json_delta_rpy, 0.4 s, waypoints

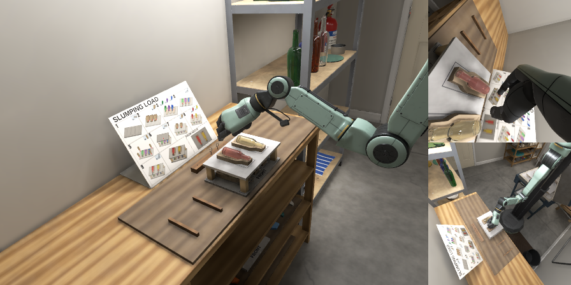R 693 -42 167, 56 -34 -76, 52 85 0, 21, tips 20 28 149, 20 84 150, 8 52 89, -13 49 79. Base. Camera 218 786 697, 47 -72 -50, -86 -50 -10

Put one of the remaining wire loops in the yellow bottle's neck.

{"arm": {"position": {"x": 48.3, "y": -39.5, "z": -18.3}, "rotation": {"roll": 2.5, "pitch": 4.5, "yaw": -29.2}, "grip": 0.19, "thumb": {"thumb_x": -0.1, "thumb_y": 0.1, "thumb_z": 0.0}, "index": {"index_x": -0.4, "index_y": -0.3, "index_z": 0.0}, "middle": {"middle_x": 0.0, "middle_y": 0.0, "middle_z": 0.1}, "ring": {"ring_x": 0.0, "ring_y": 0.0, "ring_z": 0.1}}, "base": {"forward": -0.4, "left": 0.0, "turn_left": 0.0}}
